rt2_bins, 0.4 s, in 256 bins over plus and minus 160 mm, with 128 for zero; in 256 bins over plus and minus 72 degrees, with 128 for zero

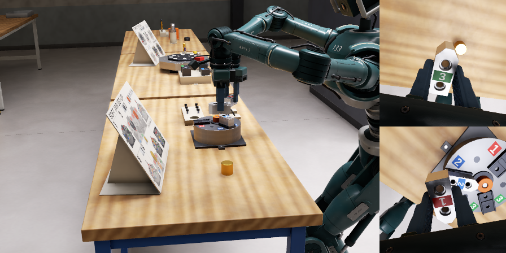R 487 -2 192, 0 0 -100, 93 -36 0, 28. L 487 328 262, 1 0 -100, 20 -98 0, 28. Base. Camera 303 1785 692, 18 -93 -32, -98 -18 -2

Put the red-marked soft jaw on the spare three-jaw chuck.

0 128 128 128 128 128 128 254 128 128 128 128 128 128 254 165 83 137
